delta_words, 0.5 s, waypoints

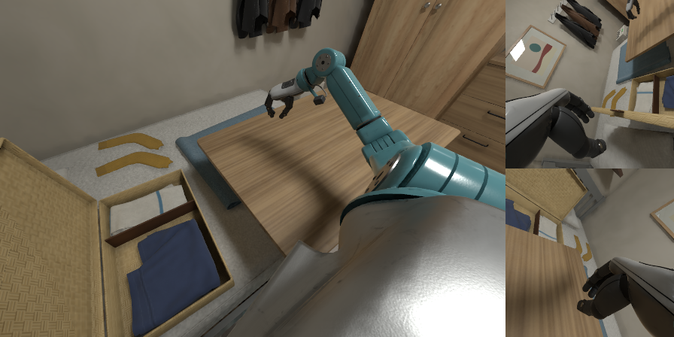R 86 366 590, -5 98 21, -96 -10 25, 16, tips 15 31 125, 21 63 125, 4 62 126. L -526 138 14, -32 93 20, -8 18 -98, 44, tips 15 -17 124, 21 -77 125, 4 -77 126. Base. Head -48 48. Camera 754, 0 74 67, 100 0 0

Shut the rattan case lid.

R right 0 tipaway 0 open 1t500500500i500500500m500500500 L near 1 tipaway 0 open 1t500500500i500500500m500500500 B482467343
